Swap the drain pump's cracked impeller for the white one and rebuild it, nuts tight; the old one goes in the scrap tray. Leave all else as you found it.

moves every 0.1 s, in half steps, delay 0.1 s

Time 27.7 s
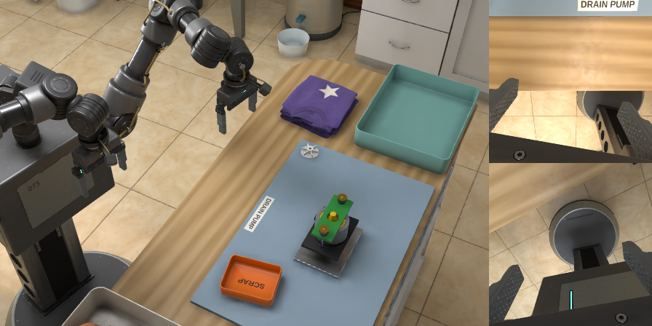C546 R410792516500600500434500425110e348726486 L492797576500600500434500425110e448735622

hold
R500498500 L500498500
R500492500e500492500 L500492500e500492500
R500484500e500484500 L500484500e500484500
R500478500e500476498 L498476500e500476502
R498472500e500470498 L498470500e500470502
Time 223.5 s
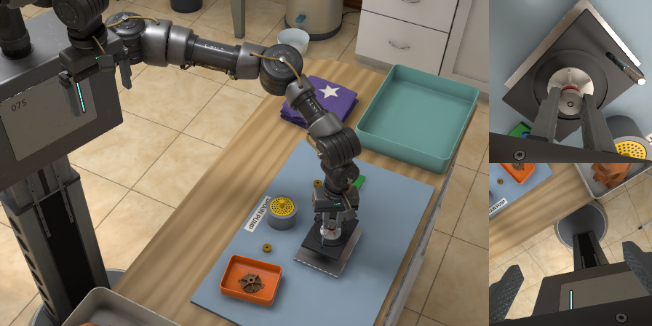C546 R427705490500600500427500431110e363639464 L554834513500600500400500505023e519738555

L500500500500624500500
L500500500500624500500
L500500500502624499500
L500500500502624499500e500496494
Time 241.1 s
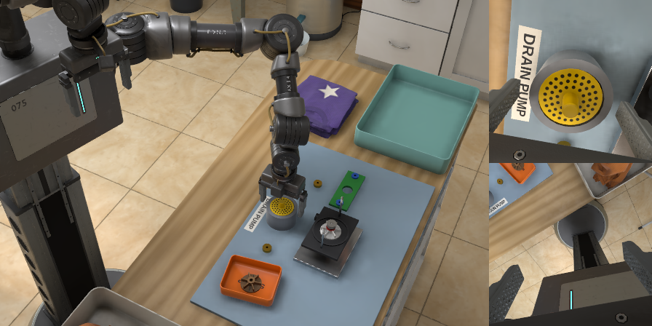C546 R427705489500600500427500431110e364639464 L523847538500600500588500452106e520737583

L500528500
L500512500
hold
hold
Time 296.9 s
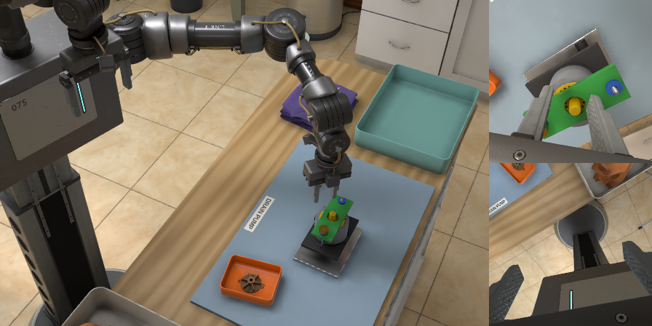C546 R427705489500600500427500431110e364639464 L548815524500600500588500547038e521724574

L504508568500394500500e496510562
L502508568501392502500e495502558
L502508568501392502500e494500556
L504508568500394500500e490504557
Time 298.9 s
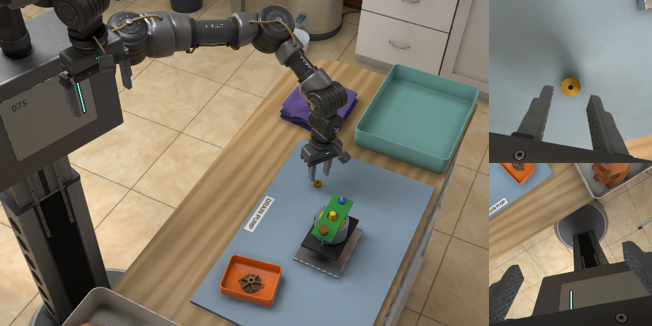C546 R427705489500600500427500431110e364639464 L551848570500600500412500453038e514742603

hold
hold
L499508498
L499518498
L500530500
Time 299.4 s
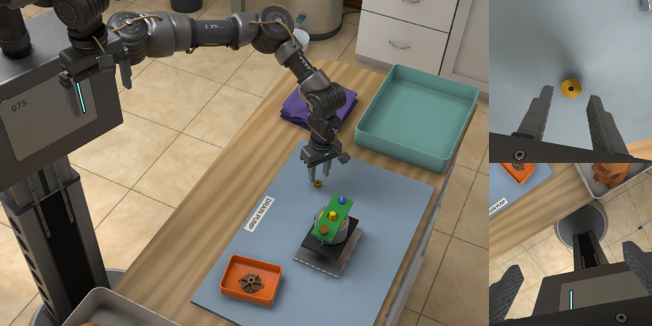C546 R427705489500600500427500431110e364639464 L551848570500600500412500452038e514742603

L502536499
L500532500
L500522500
hold
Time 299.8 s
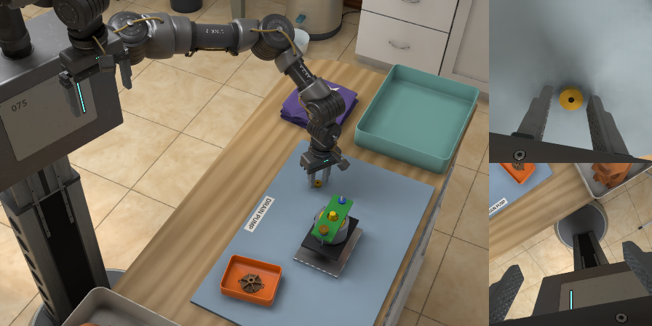C546 R427705489500600500427500431110e364639464 L551855570500600500412500453038e514746600

L500502500500500500500
hold
L500500500500500500482
hold
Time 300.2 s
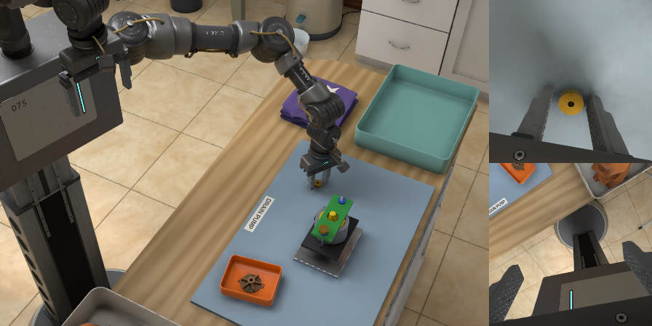C546 R427705489500600500427500431110e364639464 L551856570500600500412500453038e514747600

hold
hold
hold
L498500501500500500495
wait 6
L499502498
hold
hold
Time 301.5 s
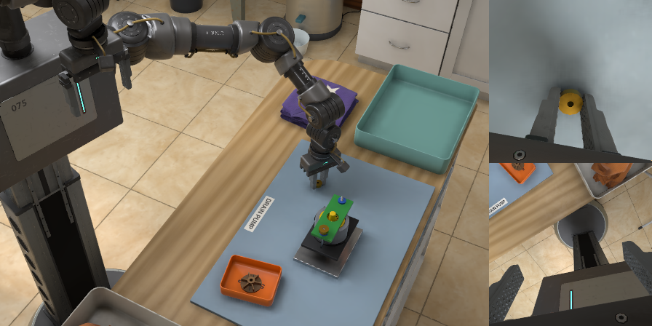C546 R427705489500600500427500431110e364639464 L551856570500600500412500453023e514747600

L500502500
hold
L500494500500498500500
L500484500500494500500
L499460498500488500500
L499434498500480500500
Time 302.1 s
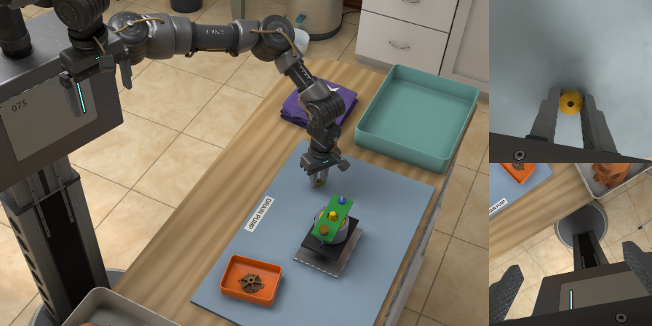C546 R428705489500600500427500431110e364639464 L551854570500600500413500450023e514746600

L503410489500470500500
L505392475500462500500
L509390455501454502500
L515402433501450502500
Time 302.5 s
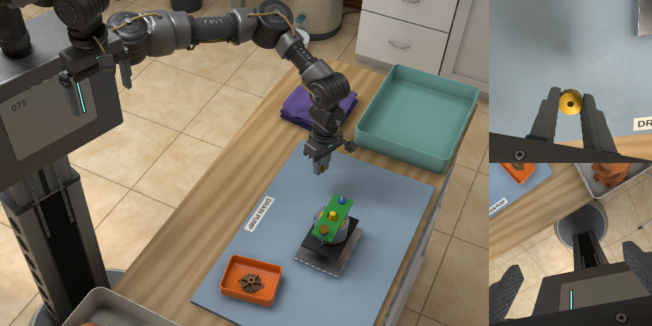C546 R427705490500600500427500431110e364639464 L552835566501600500427500432023e514739605

L519416413501450502500e524466436
L523430399501450502500e527452412
L524436394500450500500e528444401
Re500500500 L524440394502450499500e518442394
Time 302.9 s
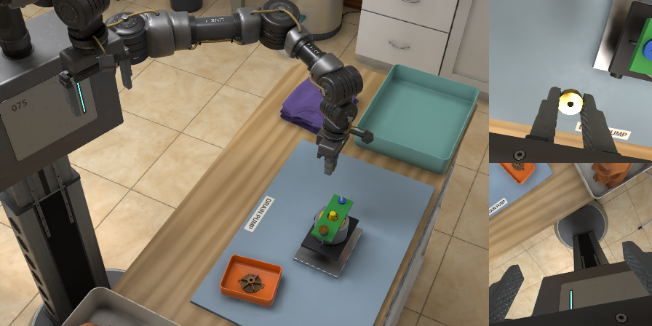C546 R428705490500600500427500431110e364639464 L556818548499600500456499410023e518731594

L523446405502456499500e514452402
L520454423499462498500e504468419
Re498500501 L514480443499470498500e502490439
L508518466500476500500
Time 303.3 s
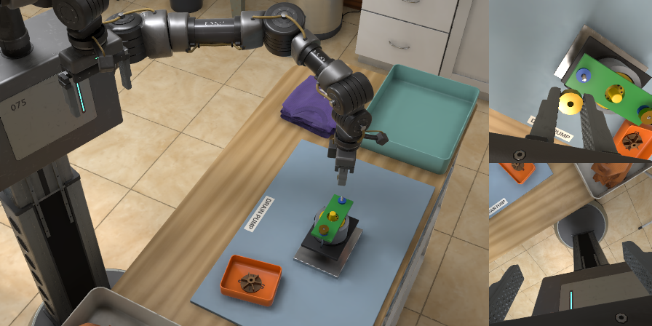C546 R427704489500600500427500431110e364638464 L560808530500600500485500401023e521721574

L504540484500482500500
L503542495498488501500
L500536500500494500500
L498526501
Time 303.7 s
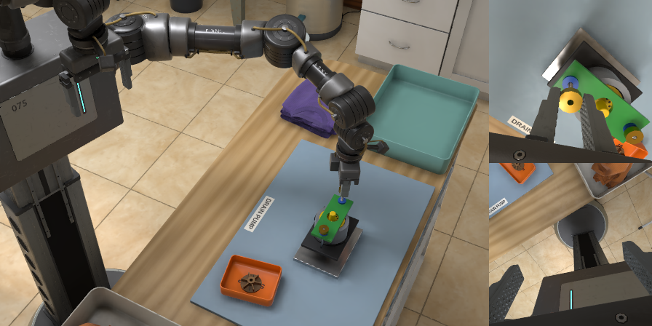C546 R428705490500600500427500431110e364639464 L561815527500600500497500400023e521725568

L498514499
hold
L500500500
L500500500
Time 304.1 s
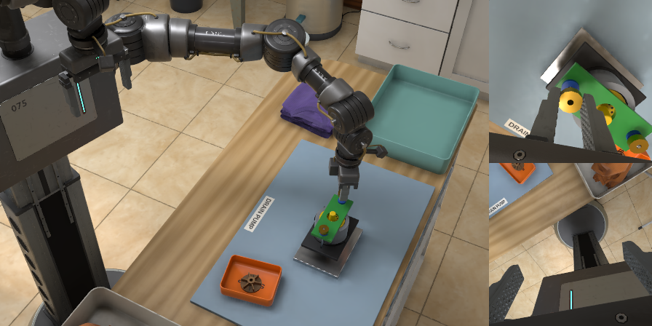C546 R427705489500600500427500431110e364639464 L561818527500600500497500400023e521728567

hold
L500500500
L500502500
L498506499
L497508499
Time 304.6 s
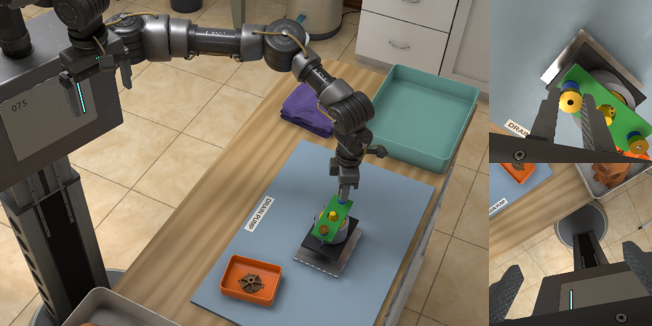C546 R427705489500600500427500431110e364639464 L561819527500600500497500400023e521728567

L500508500
L500510500
L500510500
L498508501
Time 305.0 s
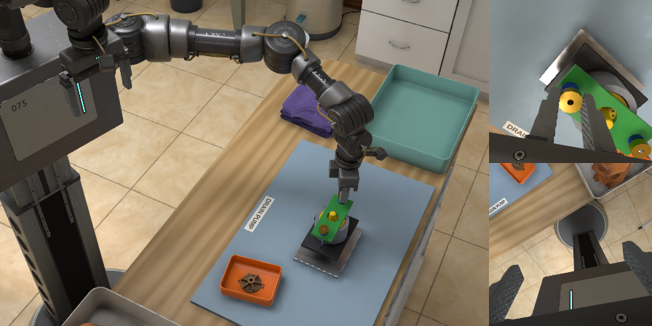C546 R427705489500600500427500431110e364639464 L561820527500600500497500400023e521729566

L498506501
L500498500
hold
hold
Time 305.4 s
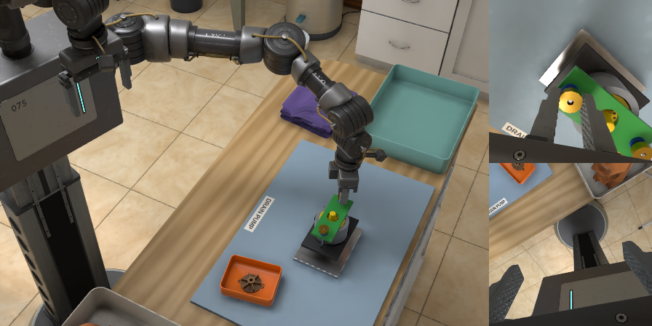C546 R427705489500600500427500431110e364639464 L561821527500600500497500400023e521730566

hold
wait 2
L498500501500546500500
L498500501500592500500
L498502501500616500500
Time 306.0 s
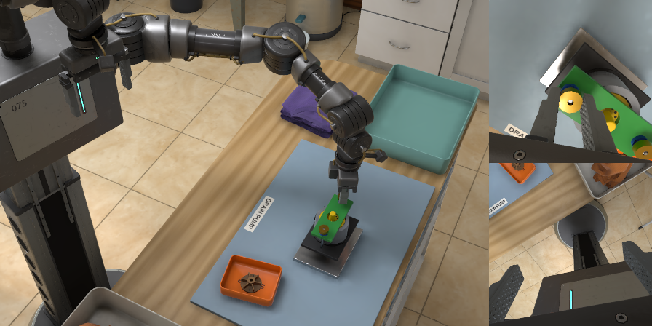C546 R427705489500600500427500431110e364639464 L561821527500600500486500401023e521729566

L498502501500616500500e501480496
L498502501500618500500
L498502501500618500500
L498502501500618500500e498498501
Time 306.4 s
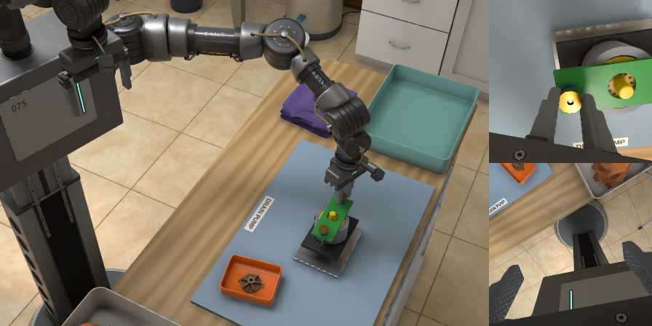C546 R427705489500600500427500431110e364639464 L561821527500600500417500444023e521726565

L498502501500618500500
L498502501500618500500e501502502
L498502501500616500500e501504502
L498502501500616500500
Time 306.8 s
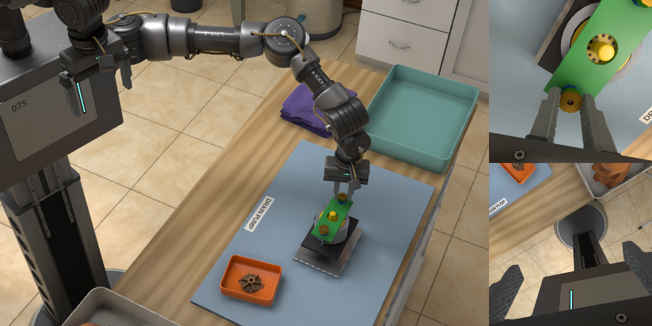C546 R427705489500600500427500431110e364639464 L561821527500600500403500525023e521725565

L498502501500618500500e498504501
L498502501500618500500e499508503
L498502501500618500500
L498502501500618500500e498500499
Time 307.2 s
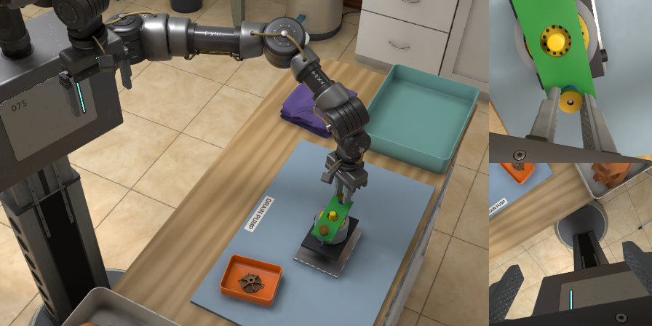C546 R427705489500600500427500431110e364639464 L561822527500600500454500589023e521725565

L498502501500618500500e501506502
L498502501500616500500
L500502500500618500500e497502497
L500502500500620500500e499504498
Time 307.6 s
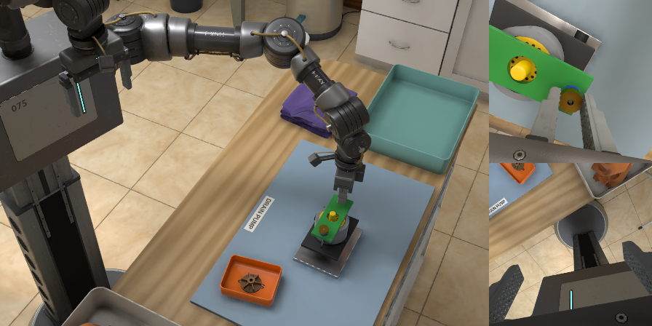C546 R427705489500600500427500431110e364639464 L561822527500600500535500594023e521725565

L500502500500618500500e502504499
L500502500500616500500e502500499
L500502500500618500500e500504500
L500502500500620500500
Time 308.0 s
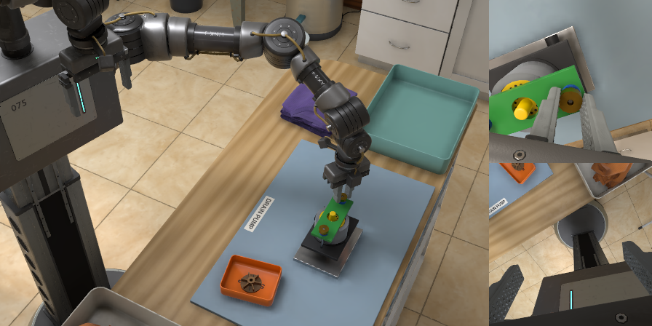C546 R427705489500600500427500431110e364639464 L561822527500600500593500536023e521725565

L500502500500618500500e502502499
L500500500500618500500
L500500500500610500500
L500500500500570500500
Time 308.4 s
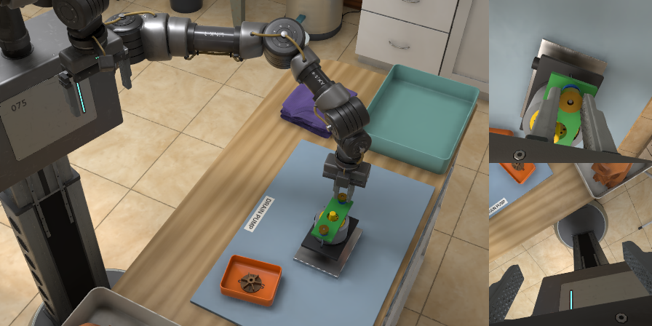C546 R427705489500600500427500431110e364639464 L561822527500600500589500454023e521725565

L500500500500528500500
hold
hold
L500500500500450500510
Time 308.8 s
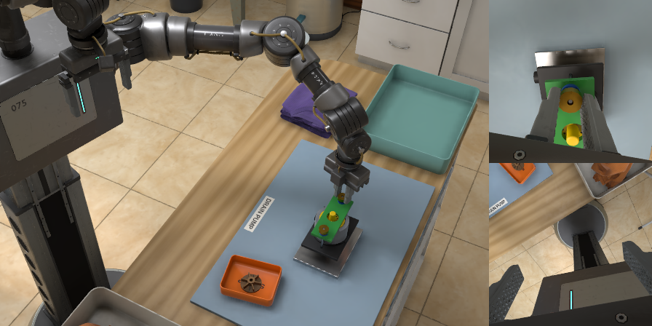C546 R427705489500600500427500431110e364639464 L561822527500600500570500428023e521723564

L500500500500402500500
L498500501500380500500
L498500501500378500500
L500500500500380500500
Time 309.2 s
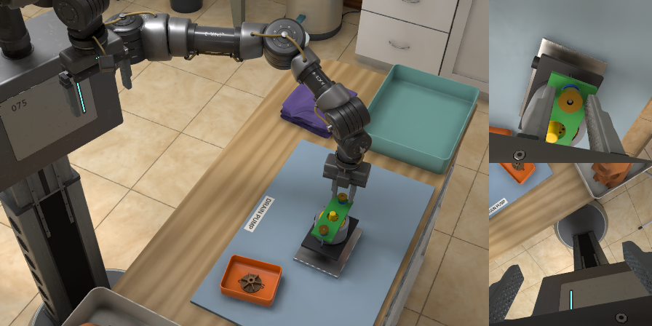C546 R427705489500600500427500431110e364639464 L561822527500600500597500476033e521726565

L500500500500380500500
L499500498500380500500
L498500501500378500500
L498500501500378500500e501504504
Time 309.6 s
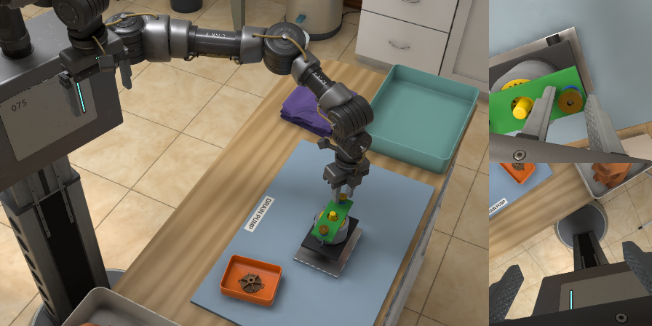C546 R427705489500600500427500431110e364639464 L561822527500600500581500558033e521731566

L500498500502378499500
L499498498502380499500e497498497
L498500501500380500500e501498502
L500500500500380500500
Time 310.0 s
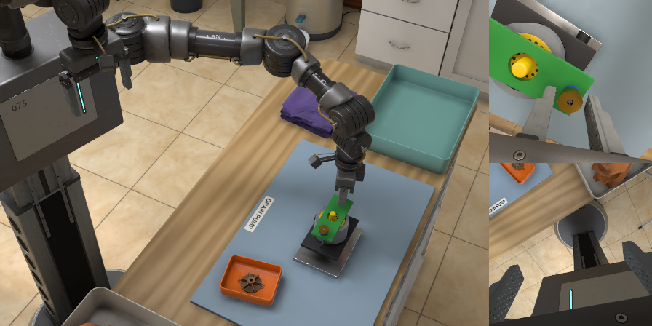C546 R427705490500600500427500431110e364639464 L561822527500600500508500600033e521732567

L500500500500380500500e499496498
L500500500500378500500
L500498500500378500500e500496500
L498500501500378500500
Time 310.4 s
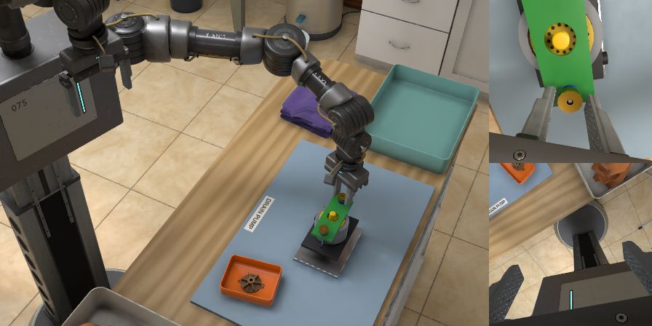C546 R427705489500600500427500431110e364639464 L561822527500600500429500571033e521731567

L498498499500380500500e502498499
L498500501500378500500e499496502
L500500500500378500500
L500500500500378500500e501498498
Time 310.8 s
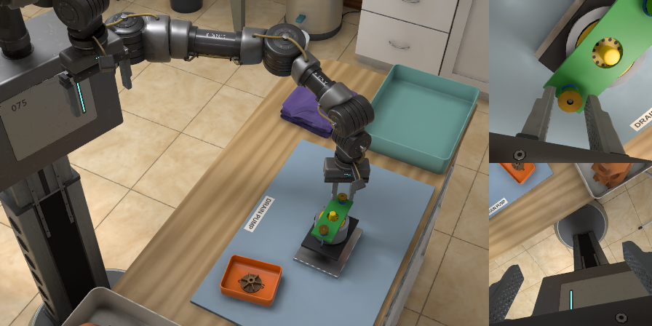C546 R427705489500600500427500431110e364639464 L561822527500600500400500491033e521731567

L500500500500380500500
L500498500500380500500e500500500
L498500501500378500500e502500499
L500500500500378500500
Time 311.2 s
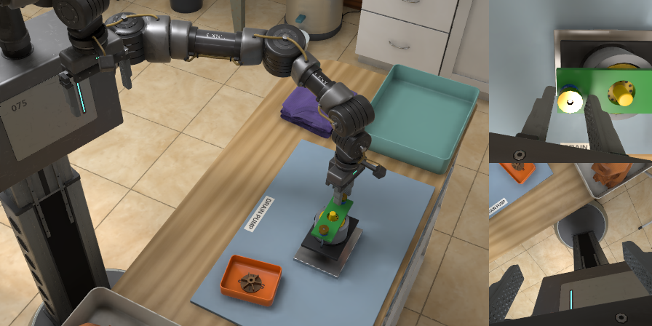C546 R427705489500600500427500431110e364639464 L561822527500600500443500418033e521732567

L500500500500394500485
L500500500500476500500e498498501
L498500501500566500500
L498498501500614500500
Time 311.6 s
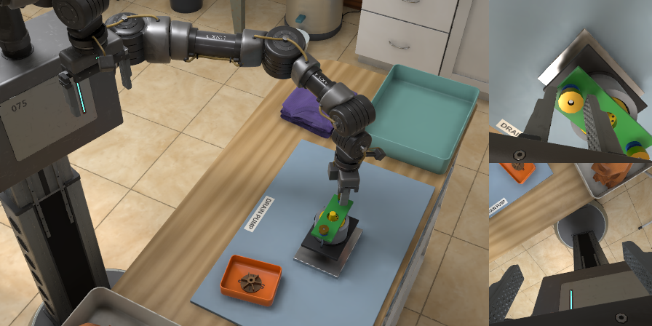C546 R427705489500600500427500431110e364639464 L561822527500600500500500400025e521733567

L498498501500626500500
L498498501500626500492e503476495
L498498501500624500500
L498498501500624500500
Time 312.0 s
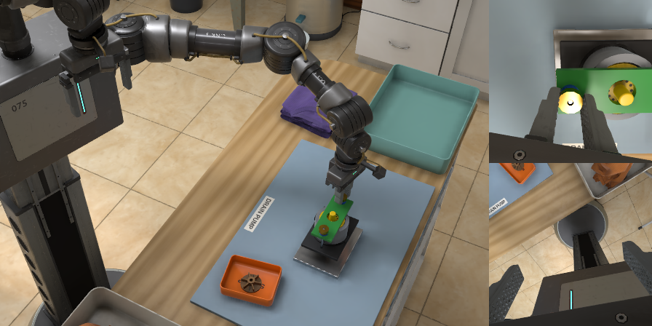C546 R427705489500600500427500431110e364639464 L561822527500600500425500434024e521729567

L498498501500626500500
L498498501502626499500
L498498501502624499500e501496496
L498498501500622500500e501504502
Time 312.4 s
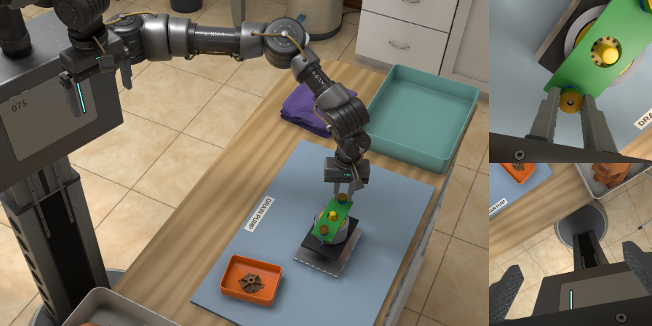C546 R427705489500600500427500431110e364639464 L561822527500600500404500529024e521725565

L498498501500622500500
L498498501500624500500e500502500
L498498501500624500500
L498498501500624500500e498502501
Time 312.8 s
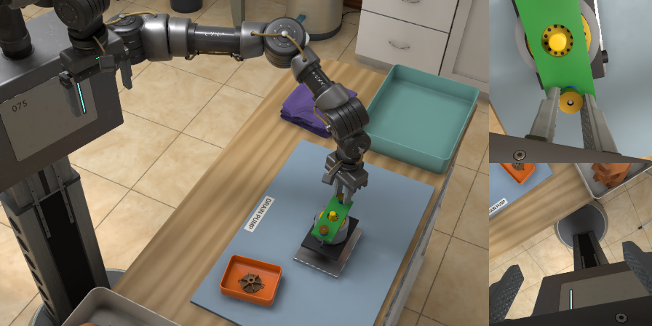C546 R427705489500600500427500431110e364639464 L561822527500600500452500588024e521725565

L498498501500624500500
L498498501500626500500e498504501
L498498501500624500500
L498498501500624500500e498502501
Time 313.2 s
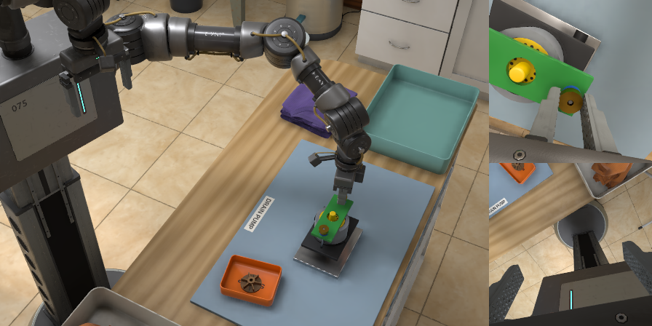C546 R427705489500600500427500431110e364639464 L561822527500600500548500588024e521725565

L498498501500624500500e502502501
L498498501500624500500e499504502
L498498501500624500500
L498498501500626500500e500498500
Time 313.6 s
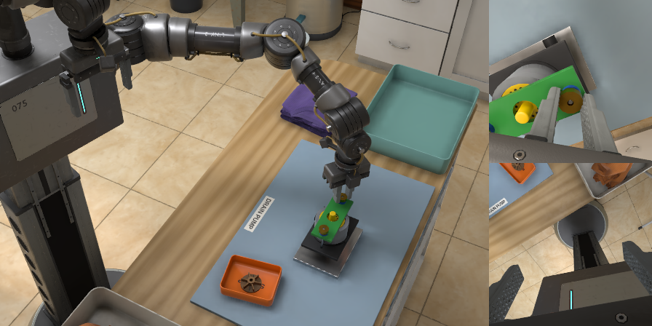C546 R428705489500600500427500431110e364639464 L561822527500600500596500529024e521726565

L498498501500626500500
L498498501500624500500
L498498501500616500500
L498498501500574500500
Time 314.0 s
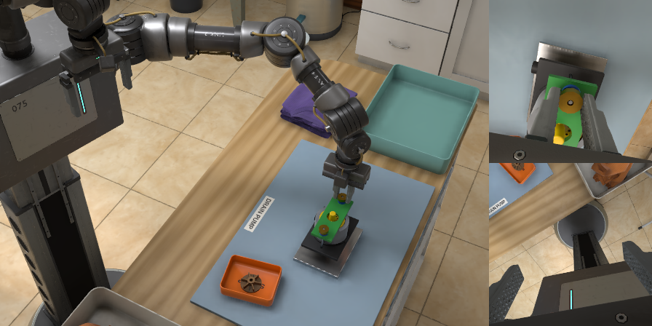C546 R428705489500600500427500431110e364639464 L561822527500600500583500444024e521724565

L498498501500530500500
hold
hold
hold
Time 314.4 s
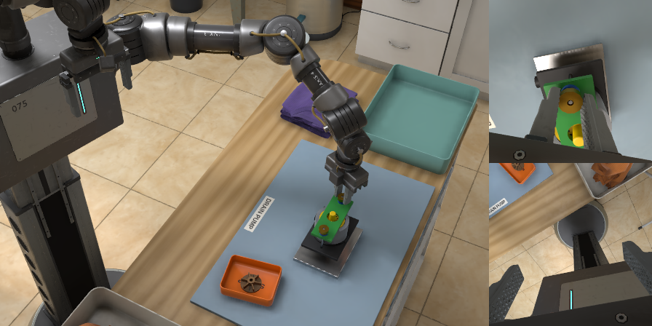C546 R428705489500600500427500431110e364639464 L561822527500600500559500420024e520722564

L498498501500450500510
L498498501500402500509
L500498500500378500500
L500500500500376500500
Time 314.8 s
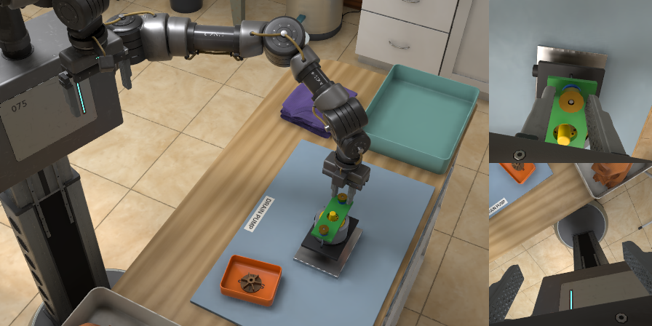C546 R427705489500600500427500431110e364639464 L561822527500600500588500453034e521724565

L500500500500376500500
L500500500500378500500
L500500500500376500500
L498500501500378500500
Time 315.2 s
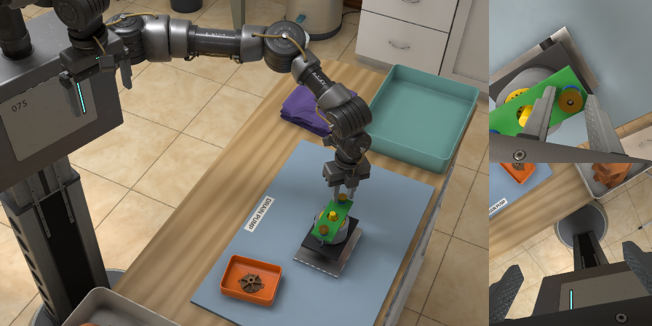C546 R427705489500600500427500431110e364639464 L561822527500600500592500539033e521729566

L498500501500378500500
L500500500500378500500e500504500
L500500500500376500500
L499498498500376500500e501496498
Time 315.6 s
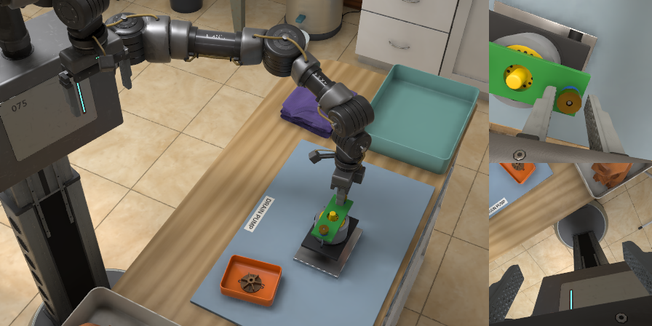C546 R427705490500600500427500431110e364639464 L561822527500600500518500598033e521732567

L498500501500376500500
L499498498500376500500e501498498
L500500500500376500500
L500500500500376500500e500500500
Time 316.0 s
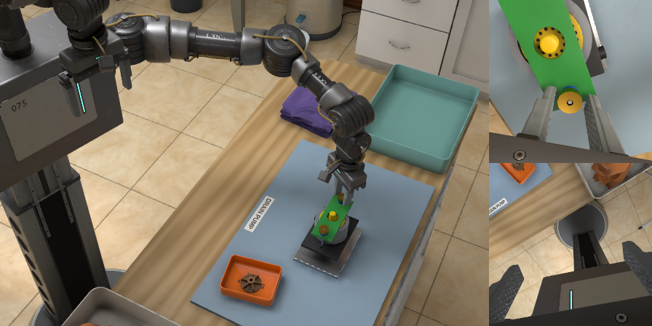C546 R427705489500600500427500431110e364639464 L561822527500600500444500583033e521732567

L499500502500376500500e501496502
L500498500500378500500e501492497
L499500498500378500500
L499500498500376500500e499502498
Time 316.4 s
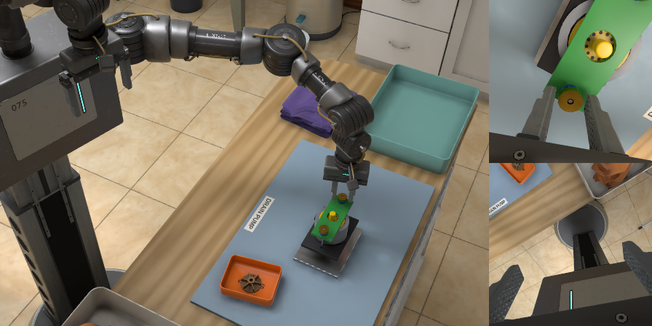C546 R427705489500600500427500431110e364639464 L561822527500600500400500509033e521731567

L498500501500378500500e502498499
L500498500500376500500e498498501
L500498500500376500500e499498498
L500500500500376500500
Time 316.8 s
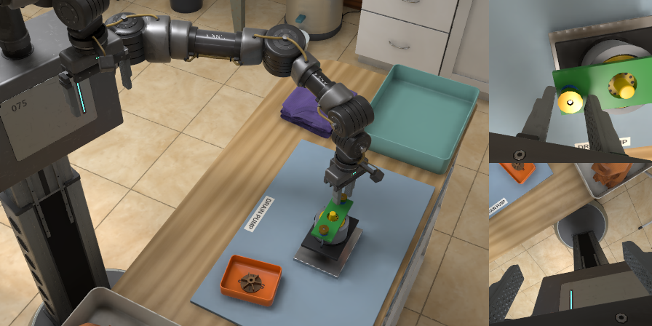C546 R427705489500600500427500431110e364639464 L561822527500600500430500429033e521732567

L498500501500376500500
L498500501500392500485e497514505
L500500500500474500500
L500500500498564501500
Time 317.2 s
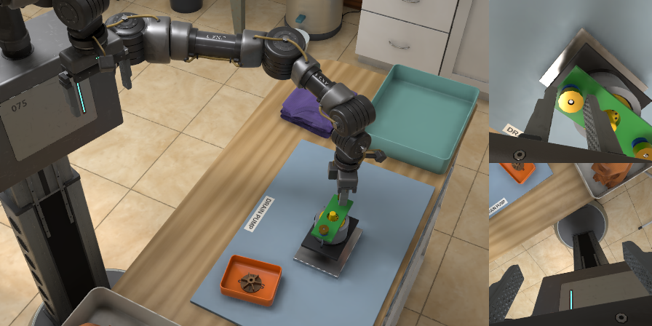C546 R427705489500600500427500431110e364639464 L561822527500600500496500400024e520734567

L500500500500616500500e501480497
L500500500500626500500
L500500500500626500493
L500500500500624500504
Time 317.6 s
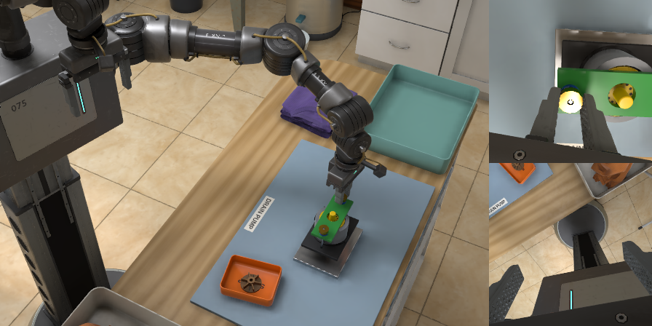C546 R427705489500600500427500431110e364639464 L561822527500600500429500429023e521731567

L500500500500624500500e500478494
L500500500500622500500
L500500500500624500500
L498500501500624500500
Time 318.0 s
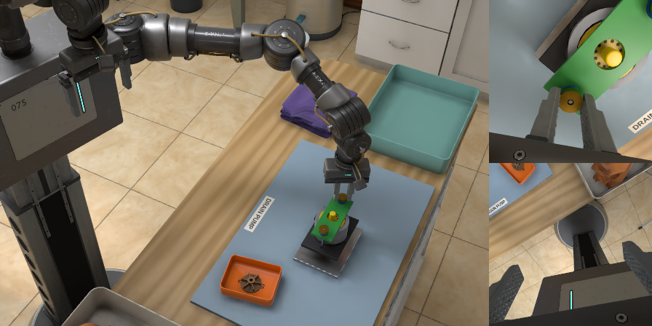C546 R427705489500600500427500431110e364639464 L561822527500600500401500510023e521727566

L498500501500624500500e500498500
L498500501500624500500
L498500501500624500500e502500499
L498500501500624500500e497502499
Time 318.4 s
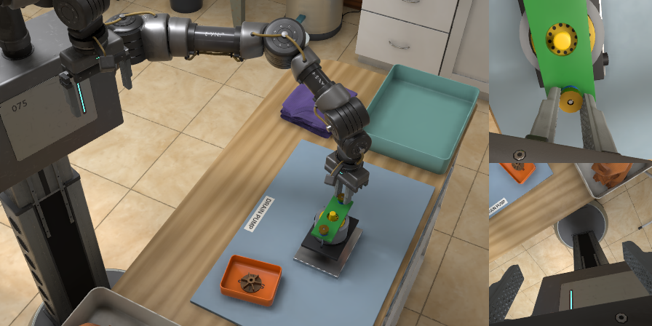C546 R427705489500600500427500431110e364639464 L561822527500600500455500589023e521725565

L498500501500624500500e501506502
L498500501500626500500e503508503
L498500501500624500500
L498500501500624500500e500502500
